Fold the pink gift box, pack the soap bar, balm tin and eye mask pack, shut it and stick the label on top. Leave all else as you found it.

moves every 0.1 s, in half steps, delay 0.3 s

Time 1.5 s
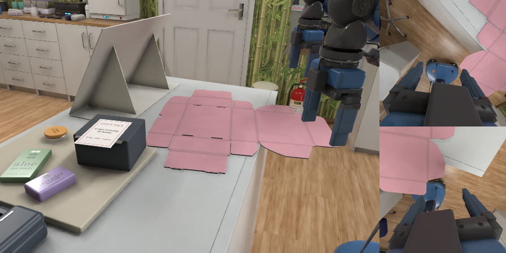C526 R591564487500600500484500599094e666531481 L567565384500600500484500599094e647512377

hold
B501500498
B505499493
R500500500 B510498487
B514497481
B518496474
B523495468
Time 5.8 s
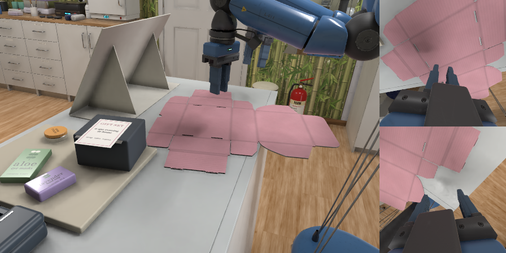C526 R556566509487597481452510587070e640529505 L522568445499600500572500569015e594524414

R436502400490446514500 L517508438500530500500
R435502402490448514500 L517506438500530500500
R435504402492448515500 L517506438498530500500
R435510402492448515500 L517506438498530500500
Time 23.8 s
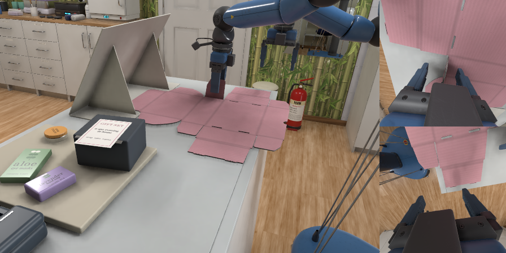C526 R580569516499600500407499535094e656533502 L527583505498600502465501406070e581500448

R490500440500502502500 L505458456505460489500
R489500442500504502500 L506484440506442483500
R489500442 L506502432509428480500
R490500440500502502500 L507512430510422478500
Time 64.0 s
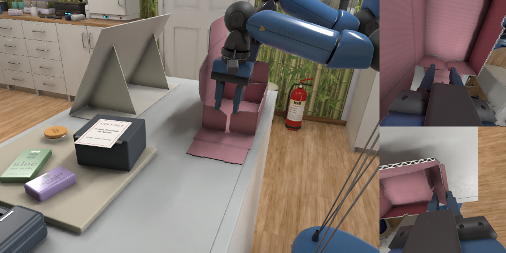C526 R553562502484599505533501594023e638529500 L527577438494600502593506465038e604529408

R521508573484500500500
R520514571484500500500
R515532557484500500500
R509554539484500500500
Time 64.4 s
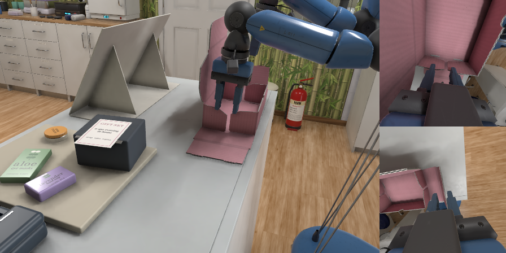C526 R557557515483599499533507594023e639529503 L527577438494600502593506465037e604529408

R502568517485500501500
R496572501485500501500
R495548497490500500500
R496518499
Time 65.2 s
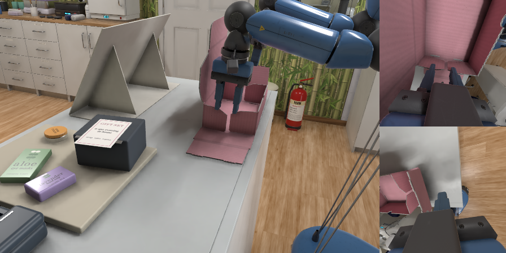C526 R561573526482596480532525591000e644530508 L527577438494600502593506465037e604529408

hold
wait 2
R481536477491498504500
R466566455482498508500
R469566449480498507500
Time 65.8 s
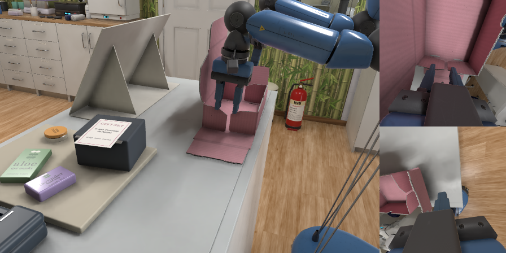C526 R561573526482596480533525591000e644530508 L527577438494600502593506464037e603529408

R476548455482500506500
R482526463490502506500
R485506470499502506500
R488488474505502503500
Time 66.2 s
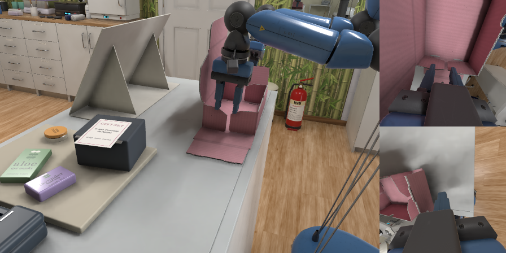C526 R556583518479593470530536588000e643530508 L527577438494600502593506464037e603529408

R489476479514502503500
R484470480523504506500
R483468477529506507500
R480466473533506508500
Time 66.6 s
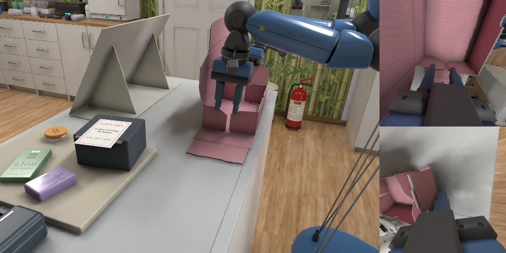C526 R554584511474592469530538588000e645531505 L527577438494600502593506464037e603529408

R476464470535504508540
R474464465535502510540
R470466462532502512540
R470474464525502514540
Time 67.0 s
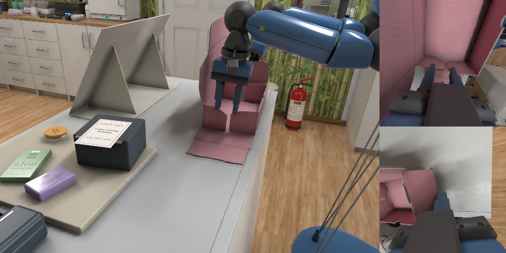C526 R552577506469594489532522592000e648531502 L527577438494600502593506465037e603529408

R471484468517500514540
R478496470506500508538
R483508469
R484514473
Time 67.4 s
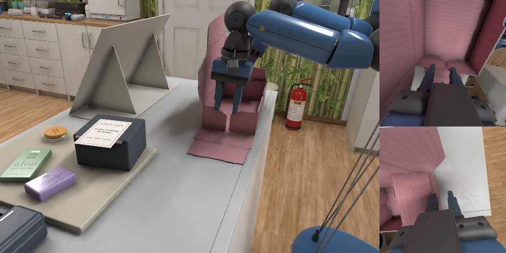C526 R546569498459590514533500594039e648531498 L526577438493600502593507465038e603528408

R483516475
R486510480
R489504485
hold
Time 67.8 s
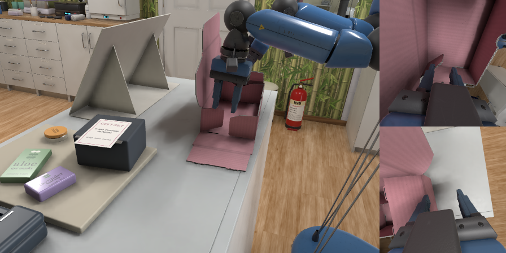C526 R545571495458589517533498594068e647531497 L525577438492600501594508466040e604529408

hold
L510524500499506485503
R490498489 L507522496498512481508
R490498491 L508522494496516481500
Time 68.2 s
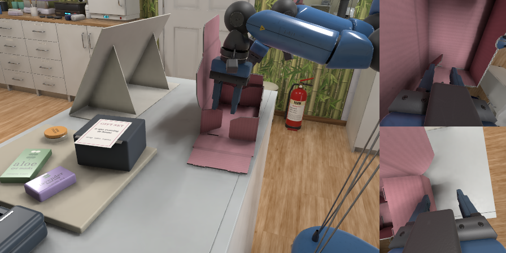C526 R545572495458589517533497594068e647531497 L525577438491600501594509466040e604529408

R489500493 L510522494496520483513
L506524493497522485500
L506524493499524487504
L506524493498524489500
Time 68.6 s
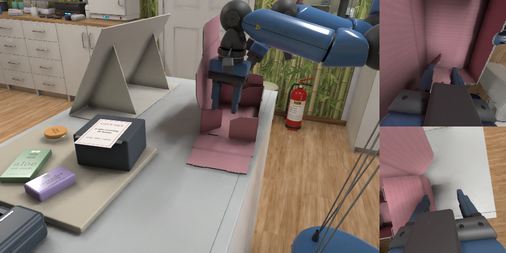C526 R545571494458589516532498595069e647531497 L526577437497600500592503461048e601528409

L506524491498524491505
L506526491500522492500
L506526493500518492500
L505526495499512494500
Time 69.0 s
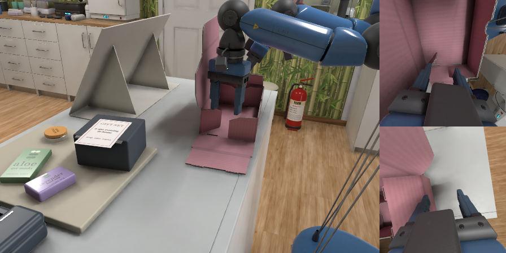C526 R545571494458589516532498595069e647531497 L526577435500600498585499447056e600527409

L504526499499508494500
hold
hold
hold
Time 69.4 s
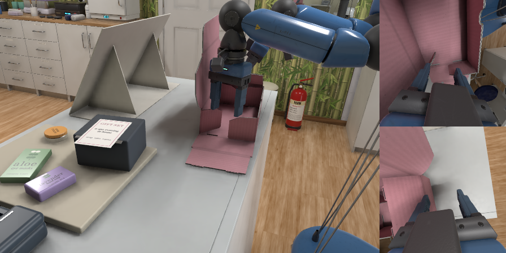C526 R545571494458589516532498595069e647531497 L526577434498600499578501438060e602528408

L507524498497508489505
L508522494495514488500
L506524493497518489500
L503524495498518489500
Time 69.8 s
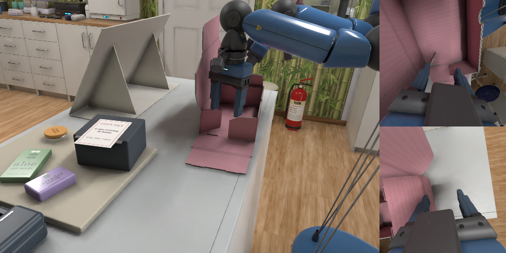C526 R545571494458589516533498595069e647531497 L526577434498600499578501437061e602528408

L503526497500514492500
L504526499501508496500
L504526501503504497500
R490502498498498501500 L504526501503502497500
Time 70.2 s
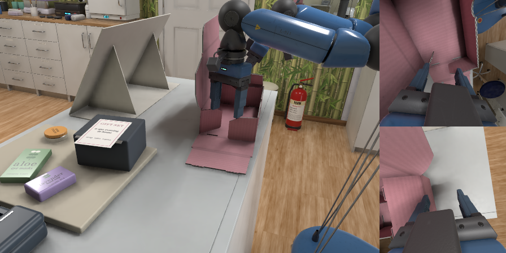C526 R545571494458589516533498595069e647531497 L526577433499600499570500429065e601528408

R486504507498494501500 L506526501
R484502517496490501500
R488490518 L506526499
R495482511 L507526498
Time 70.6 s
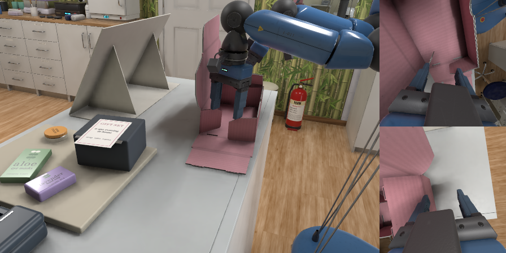C526 R544572495457589516531498595070e647531497 L526577433497600501570503429065e602528407

R497476503500500500500
R495476495
R491488479
R488502466
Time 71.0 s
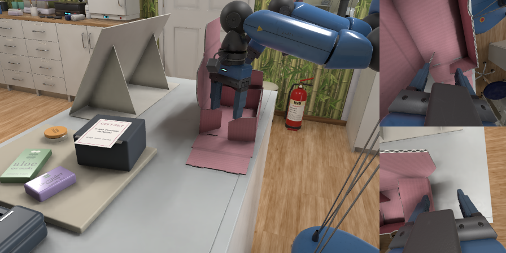C526 R543569497456589512527500596070e646531498 L526577433497600501569503428065e602528407

R485512459
R485520459
R486524464
R487524468
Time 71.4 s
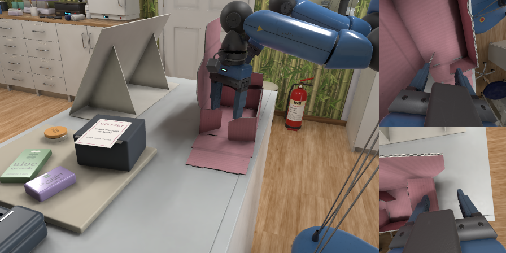C526 R541567491456589513528500596070e644530496 L526577433497600501569503428064e602528407

R491518479
hold
hold
hold
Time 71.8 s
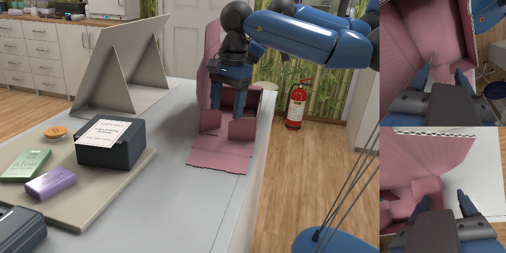C526 R539571485456589513528500596070e642530495 L526577433497600501569503428065e602528407

hold
R498502500
R500502502
hold
R498504500
hold
